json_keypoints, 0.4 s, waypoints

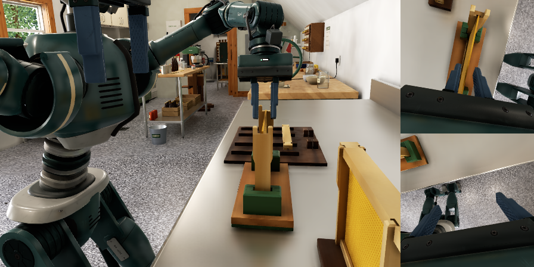R 298 -353 1206, -1 1 -100, -1 -100 0, 110. L 457 -30 1086, 0 -35 -94, -100 0 0, 25. Base. Camera 478 -732 1224, -22 94 -25, 98 21 -4
{"right": {"points": [299.3, -354.0, 1325.7, 298.9, -288.4, 1206.0, 297.8, -418.4, 1205.4]}, "left": {"points": [456.5, 12.3, 1198.2, 434.1, -29.5, 1085.7, 479.3, -29.7, 1085.9]}, "base": [0.0, 0.0, 0.000]}

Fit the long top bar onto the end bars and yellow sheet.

{"right": {"points": [299.3, -354.0, 1325.7, 299.0, -288.4, 1206.0, 297.8, -418.4, 1205.4]}, "left": {"points": [469.1, 81.9, 1236.9, 433.8, 36.7, 1125.5, 506.0, 37.1, 1125.8]}, "base": [0.0, 0.1, 0.000]}
